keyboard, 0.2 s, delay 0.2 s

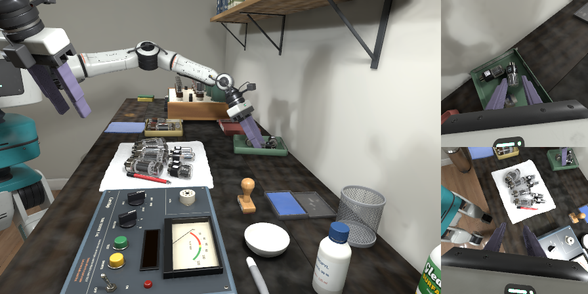R -306 146 604, 16 89 43, 94 0 -35, 49. L 160 346 1008, 53 82 -24, -41 0 -91, 41. Camera 369, 2 34 94, 100 -5 0

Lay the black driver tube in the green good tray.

L> a4 r15 w1 z4
